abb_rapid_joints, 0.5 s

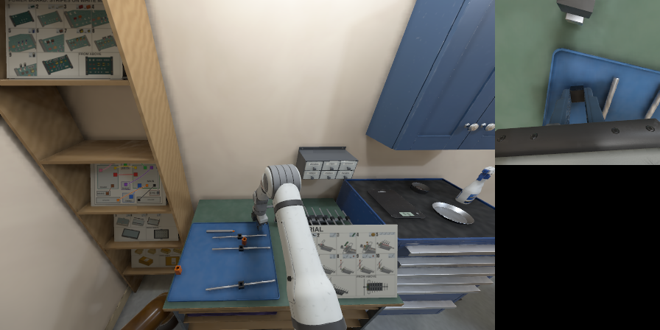R joints -7 56 89 0 36 79, 655 69 825, 0 0 -100, -95 -31 0, 19. Torso joints 564. Base. Camera 14 148 1619, 86 -2 -51, -2 -100 0
MoveAbsJ [-6.6,55.8,88.5,0.0,35.6,78.6], vmax, fine, tool0;
g_MoveTo 19.2;
Set_torso [563.9];
Set_base [0.0,0.0,0.0];

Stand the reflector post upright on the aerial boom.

MoveAbsJ [-6.6,55.9,88.6,0.0,35.5,78.6], vmax, fine, tool0;
g_MoveTo 34.2;
Set_base [0.1,0.0,0.0];
